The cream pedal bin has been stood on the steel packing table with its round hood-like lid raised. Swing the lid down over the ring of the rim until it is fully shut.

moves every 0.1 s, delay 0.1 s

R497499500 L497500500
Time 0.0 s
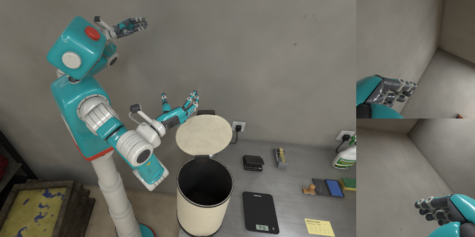C543 R497582356514483598597482483063t510492581i514569582m503570583r492570580l481569568e476642341 L461572437568485428435533432063t510508581i514431582m503430583r492430580l481431568e414622483

Re504499504
Re509497509
Re511496512
R498500501e512494513 L498499501
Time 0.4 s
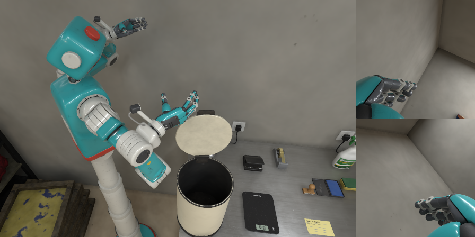C543 R497582356513482598597483483063t510492581i514569582m503570583r492570580l481569568e477641343 L461572437568485428435533432063t510508581i514431582m503430583r492430580l481431568e414622483

Re512493513
Rt500502501i500498501m500498500r500498500l500498501e511491512
R498498503497499497500t500512501i500488501m500488500r500488500l500491504
R500497508492497494500
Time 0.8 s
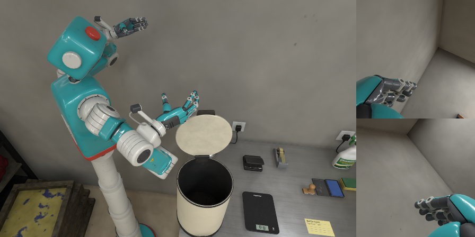C543 R497582356513483598597482484063t510493582i514568582m503569583r492569580l481567568e482638348 L461572437568485428435533432063t510508581i514431582m503430583r492430580l481431568e414622483

R501496513488496491500i500492500m500496500r500495500l500496502
R502495517485495488500t501515500i500495500m500498500r500497500l500497501e503494502
R504494522481493485500t500502500i500499500m500497500r500497500l501497501
R506493526477491482500t501517497i500491499m500492499
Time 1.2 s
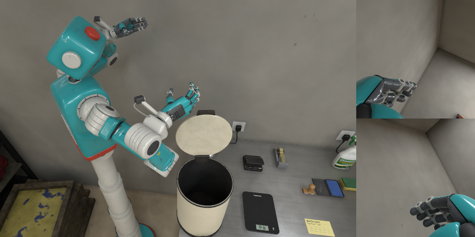C543 R499581362505501600594465495040t510509583i514557583m503560583r492560580l481560572e483636349 L461572437568485428435533432063t510508581i514431582m503430583r492430580l481431568e414622483

R506492529474491480500t500495499i500500499m500497500
R506491531473490479500
R505491530474490479500
R504492529476491480500
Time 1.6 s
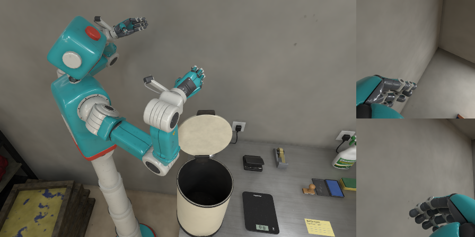C543 R502579375497539592578443526037t510508582i514555582m503556583r492557580l482558572e483629345 L461572437568485428435533432063t510508581i514431582m503430583r492430580l481431568e414622483

R504494527477492482500e499471496 Le502501500
R505495525478492483500e507473511 Le501501500
R505495526479492483500e513474524
R505494530477492482500
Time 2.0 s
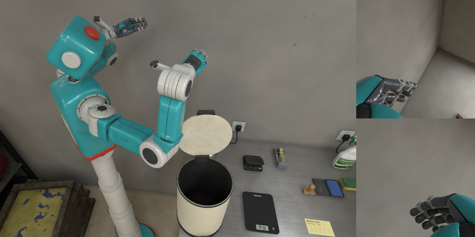C543 R505577386501567574557439555041t510506582i514556582m503556583r492557580l482558572e483617344 L460572436568485428435533432063t510508581i514431582m503430583r492430580l481431568e414622483

R504493533474491480500
R503492534472490478500
R503492534471490477500e498465533
R503493532472490478500e493467530
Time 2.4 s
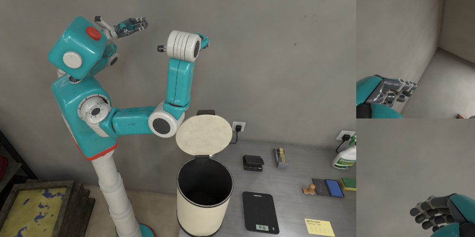C543 R509575399517588544530453583041t510505582i514556582m503556583r492557580l482558572e487604359 L461572437568485428435533432063t510508581i514431582m503430583r492430580l481431568e414622483

R503494530473490479500
R503495529475491480500
R502496527478492482500
R502497523482493485500
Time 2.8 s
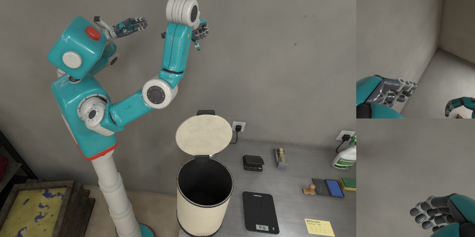C543 R512573411540591513507483598041t510505582i514556582m503556583r492557580l482558572e483591372 L460572437568485428435533432063t510508581i514431582m503430583r492430580l481431568e414622483

R502497519485494487500
R501498514488495490500
R499499509491497493500
R498500504494498495500
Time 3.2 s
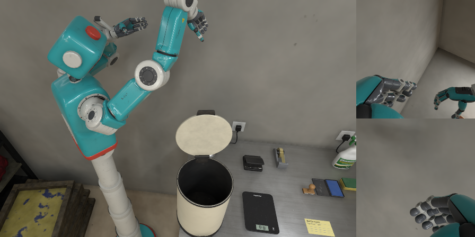C543 R514571419555584498498504600041t510505582i514556582m503556583r492557580l482558572e477584381 L461572437568485428435533432063t510508581i514431582m503430583r492430580l481431568e414622483

R498500501
hold
hold
hold
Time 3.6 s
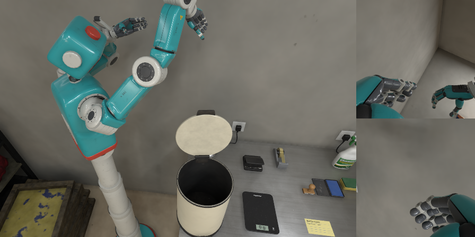C543 R514571420558582495497508600041t510505582i514556582m503556583r492557580l482558572e476583384 L460572437568485428435533432063t510508581i514431582m503430583r492430580l481431568e414622483

hold
hold
R495501498
hold
R496501498
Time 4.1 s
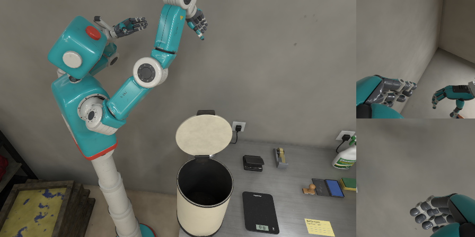C543 R514571420558582496497508600041t510505582i514556582m503556583r492557580l482558572e476583383 L461572437568485428435533432063t510508581i514431582m503430583r492430580l481431568e414622483

hold
hold
L498500499
R497502499 L498501499
R497506499e500506503 L498505499e504510498
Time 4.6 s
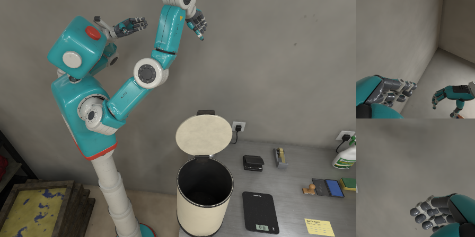C543 R513571420558582496497508600041t510505582i514556582m503556583r492557580l482558572e477583383 L460572437568485428435533432063t510508581i514431582m503430583r492430580l481431568e414622483

R498510499e499511505 L498510499e507517496
R497515499e498515505 L498514499e507522496
R497519499e499519504 L498517499e507525496
R497523499e501524504 L498521499e506528496
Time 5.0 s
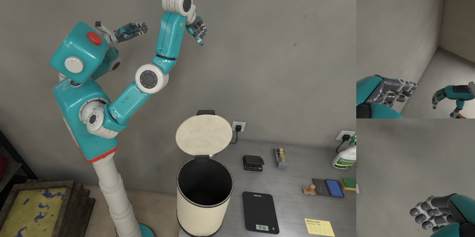C543 R513577420558582496497508600041t510505582i514556582m503556583r492557580l482558572e477588383 L460577437568485428435533432063t510508581i514431582m503430583r492430580l481431568e416628482

R497526499e505528503 L498525499e504531497
R497527499e506528502 L498526499e503531497
R497525499e503526502 L498524499e503529497
R497524499e502524502 L498523499e503528497
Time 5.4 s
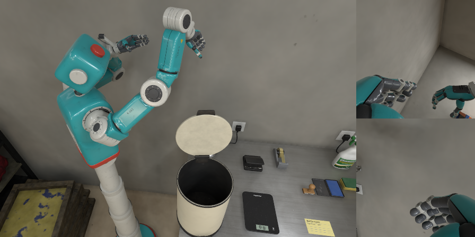C543 R513588420558582496497508600041t510505582i514556582m503556583r492557580l482558572e479599384 L461588437568485428435533432063t510508581i514431582m503430583r492430580l481431568e418640480

R497523499e501523503 L498522499e503527497
R498522499e500522503 L498521499e503526498
R498520499e498520504 L498520499e503524498
R497521499e499521504 L498520499e502524498
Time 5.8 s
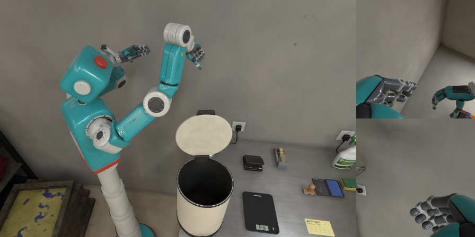C543 R513597420558582496497508600041t510505582i514556582m503556583r492557580l482558572e479610384 L461598437568485428435533432063t510508581i514431582m503430583r492430580l481431568e420651479

R497522500e500523503 L498521499e502526498
R497521500e500521503 L498521499e502525498
R497520499e499520503 L498519499e502523498
R497521499e500521503 L498520499e502524498
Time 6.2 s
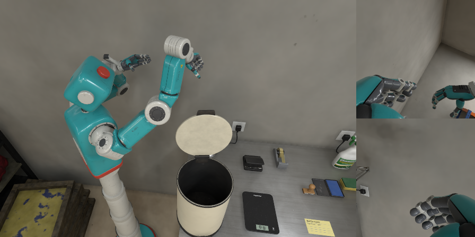C543 R513606420558582496497508600041t510505582i514556582m503556583r492557580l482558572e479619385 L461607437568485428435533432063t510508581i514431582m503430583r492430580l481431568e421660478

R498521499e500521503 L498520499e502524498
R498521499e500521502 L498520500e502525498
R498520499e499520503 L498519500e502523499
R497521499e499521503 L498520499e502523499
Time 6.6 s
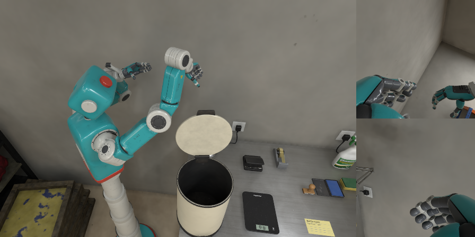C543 R513615420558582496497508600041t510505582i514556582m503556583r492557580l482558572e479628385 L461616437568485428435533432063t510508581i514431582m503430583r492430580l481431568e422670478

R497522500e501523502 L497522499e502526498
R498520500e500520502 L498520499e502524498
R498519499e499519503 L498518499e502522498
R497520499e499520503 L498519499e502522498
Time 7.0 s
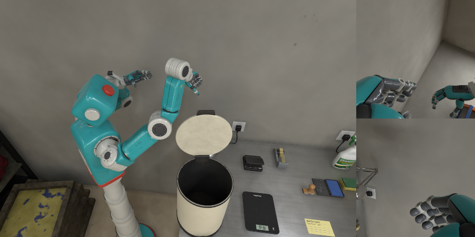C543 R513624420558582496497508600041t510505582i514556582m503556583r492557580l482558572e480637386 L461624437568485428435533432063t510508581i514431582m503430583r492430580l481431568e423679477

R497521499e499521503 L498520500e502524498
R497521499e500522503 L498521500e503525498
R497521500e500522503 L498521499e503525497
R498519500e498519503 L498518499e504522497
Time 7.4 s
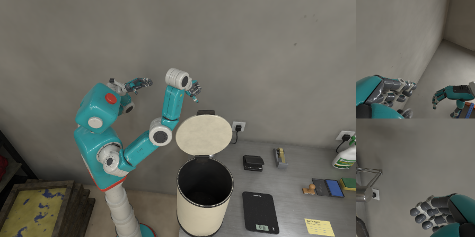C543 R513633420558582496497508600041t510505582i514556582m503556583r492557580l482558572e480646386 L460633437568485428435533432063t510508581i514431582m503430583r492430580l481431568e424689476

R498515499e494514504 L498514499e505518497
R497511499e494510503 L498510499e504514497
R497506499e497506503 L498505499e503510497
hold
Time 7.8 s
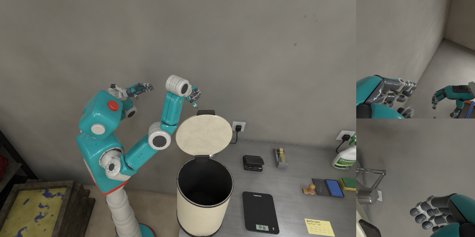C543 R513639420558582496497508600041t510505582i514556582m503556583r492557580l482558572e478652387 L461639437568486428435533432063t510508581i514431582m503430583r492430580l481431568e426696475

hold
L498501500
hold
hold
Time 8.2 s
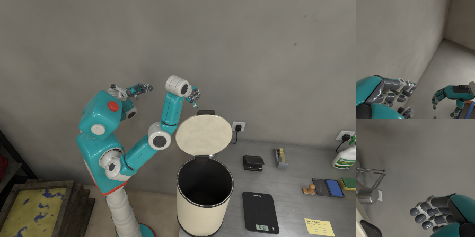C543 R513639419558582496497508600041t510505582i514556582m503556583r492557580l482558572e478653388 L461639437568485428435533432063t510508581i514431582m503430583r492430580l481431568e427696474

R505510498t500506500i500494500m500495500r500495500l500496500
R513518496501500500500
R516521496m500495500r500495500
R513520497t500505500i500495500m500495500r500495500l499497500
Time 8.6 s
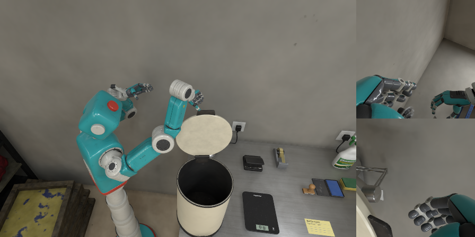C543 R517644419558582496497507600032t510510582i514551582m503552583r492552580l482554572e481657387 L460639437568485428435533432063t510508581i514431582m503430583r492430580l481431568e427697475

R508516499i500496500m500495500r500495500l500496500
R504511499t500504500i500496500m500495500r500495500
R500505500t499504500i500496500m500495500r500495500l500496500
Ri500496500m500495500r500495500l500497500
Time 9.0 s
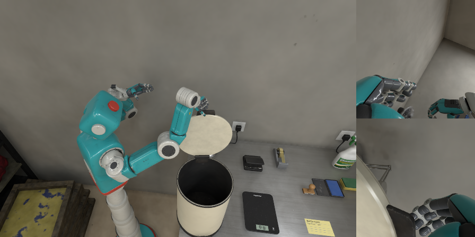C543 R522650418557582496497507600022t510514582i514546582m503547583r492547580l482550572e485663385 L461639437568486428435533432063t510508581i514431582m503430583r492430580l481431568e427697475

R498500500t500504500i500496500m500495500r500495500l500496500
Rt500504500i500496500m500494500r500495500l500496500
Rt500504500i500496500m500494500r500495500l500496500
Rt500504500i500496500m500494499r500494500l500495500
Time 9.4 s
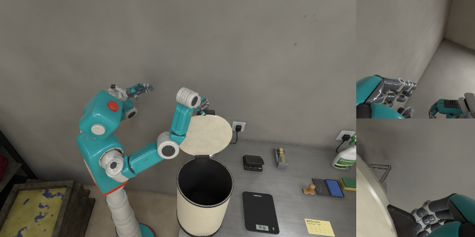C543 R522650418558582496497507600013t510519582i514542582m503540583r492541580l482546572e486663385 L460639437568485428435533432063t510508581i514431582m503430583r492430580l481431568e427697475

Rt500504500i500496500m500494499r500494500l500494500
Rt500504500i500496500m500495500r500494500l500494500
Rt500504500i500496500m500496500l500494500
Rt500499500i500495500m500501500l500494500
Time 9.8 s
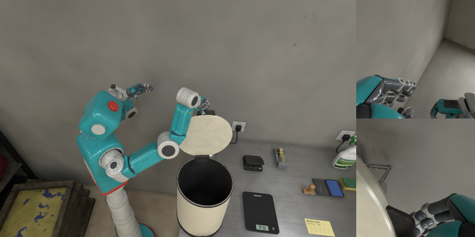C543 R522650419557582496497507600004t510522582i514537583m503535583r492535581l482539572e486663385 L461639437568485428435533432063t510508581i514431582m503430583r492430580l481431568e427697475

R497500498i500495500r500499499
R498500489504500500500t501507498i500499499m500497499r500498499l501494500
R498499478509501500500t501513496i500497498m500495499r501497499e508510479
R499500465514501500500t502517494i499495496m500494498e510516464
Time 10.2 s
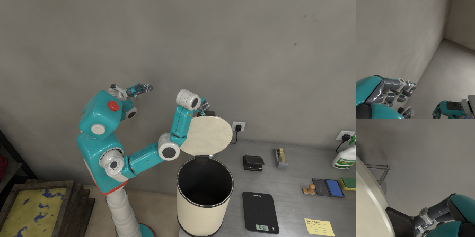C543 R522650416557582500497503600002t510522582i514534583m502534583r491534581l481533573e486664384 L460639437568485428435533432063t510508581i514431582m503430583r492430580l481431568e427697475

R499502456518500501500i499495496r501496498e508521455
R499506453520500501500t502516494i499493496m501494497e504525452
R499509454520500501500m501493497e499528454
R499512457519500501500i500494498
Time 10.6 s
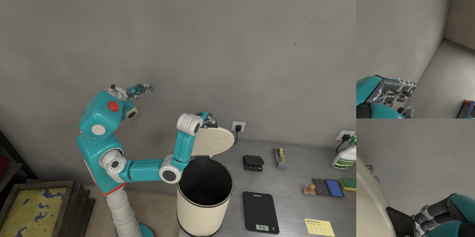C543 R522651398557580521497476597001t510523582i513534582m502534583r492534581l482530573e490673366 L461639437568486428435533432063t510508581i514431582m503430583r492430580l481431568e427697475

R499515459519500500500
R499517461519500500500e488533467 Le500502499
R499518464518500500500e489533479 Le500502500
R499521465518500500500e493535491
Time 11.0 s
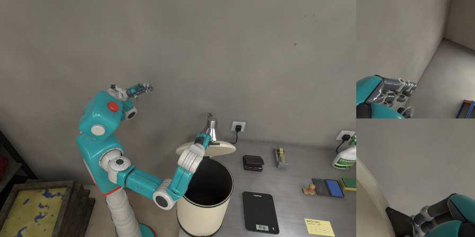C543 R523658381556571543497450586001t510523582i513533582m501533583r492533580l482530573e486686348 L461639437568486428435533432063t510508581i514431582m503430583r492430580l481431568e427697475

R498525463519500501500e496537502
R499529463519500501500
R499532465519501501500
R498534469519501501500t501516494m502493496r500498499e492531507
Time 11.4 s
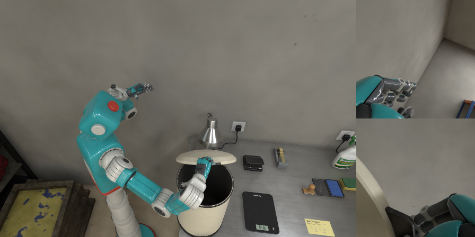C543 R523669366555556562497428569001t510523582i513533582m501533583r492533580l482530573e483702348 L461639437568486428435533432063t510508581i514431582m503430583r492430580l481431568e427697475

R498536471519500501500e489528504
R498537474519500501500e487526503
R498538477520500501500e487524504 L497499500
R498540480520500501500e487521505
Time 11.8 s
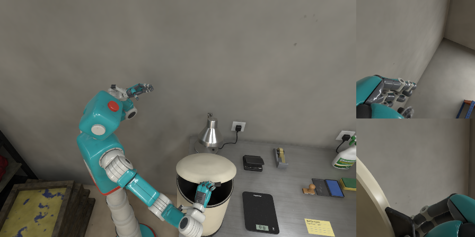C543 R524684355555537575498411545001t510523582i513533582m501533583r491533580l482530573e479714350 L461639437568486428435533432063t510508581i514431582m503430583r492430580l481431568e427697475

R499541483519500501500e487518503
R498538487517501501500
R498534490515501500500t500517494i500496498m502492495
R498527494512500500500
